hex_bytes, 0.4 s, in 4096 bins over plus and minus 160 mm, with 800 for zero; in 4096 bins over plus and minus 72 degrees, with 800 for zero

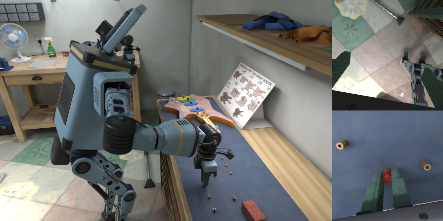R 140 668 683, 0 100 0, 14 0 -99, 14. L -270 521 1661, 1 100 1, 49 0 -87, 110. Base. Camera 711, -1 46 89, 100 2 0

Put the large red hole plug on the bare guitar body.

8067DC6DD800800800FFF800800800800800800000800800800
